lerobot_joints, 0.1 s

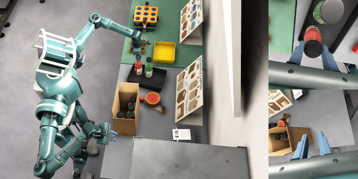R joints 72 84 -45 126 98 -79 49, 410 -295 1222, 48 30 -82, 0 -94 -35, 24. L joints 112 72 -122 91 96 -75 15, 459 456 1042, 6 0 -100, -3 -100 0, 40. Torso joints 498. Base. Camera 631 -1033 2703, -8 58 -81, 99 11 -2
{"right_j1.pos": 72.4, "right_j2.pos": 83.9, "right_j3.pos": -45.4, "right_j4.pos": 125.9, "right_j5.pos": 98.0, "right_j6.pos": -78.9, "right_j7.pos": 49.1, "right_grip.pos": 22, "left_j1.pos": 112.3, "left_j2.pos": 72.1, "left_j3.pos": -122.4, "left_j4.pos": 90.6, "left_j5.pos": 95.9, "left_j6.pos": -75.3, "left_j7.pos": 14.6, "left_grip.pos": 36, "t1.pos": 498.0, "forward.pos": 0.0, "left.pos": 0.0, "turn_left.pos": 0.0}

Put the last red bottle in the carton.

{"right_j1.pos": 72.4, "right_j2.pos": 83.9, "right_j3.pos": -45.4, "right_j4.pos": 125.9, "right_j5.pos": 98.0, "right_j6.pos": -78.9, "right_j7.pos": 49.1, "right_grip.pos": 22, "left_j1.pos": 112.3, "left_j2.pos": 72.2, "left_j3.pos": -122.4, "left_j4.pos": 90.6, "left_j5.pos": 95.9, "left_j6.pos": -75.3, "left_j7.pos": 14.5, "left_grip.pos": 26, "t1.pos": 498.0, "forward.pos": -0.3, "left.pos": 0.0, "turn_left.pos": 0.0}
